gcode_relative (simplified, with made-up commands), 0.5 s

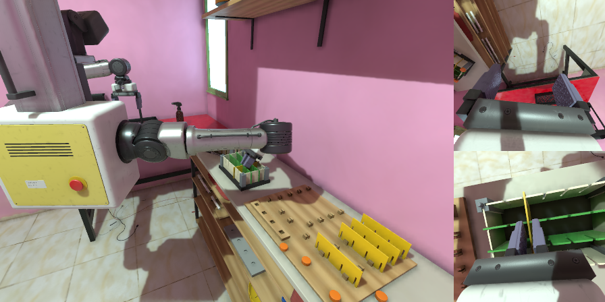R 337 -545 80, -24 52 -82, 90 43 1, 14. L 449 12 336, 0 0 -100, 0 100 0, 94. Base. Camera -563 -456 557, 91 0 -41, 0 -100 -1

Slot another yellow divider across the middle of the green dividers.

T1 G91 G1 X-3.9 Y-0.9 Z47.3 A-0.1 B-0.1 C0.2 S14.1
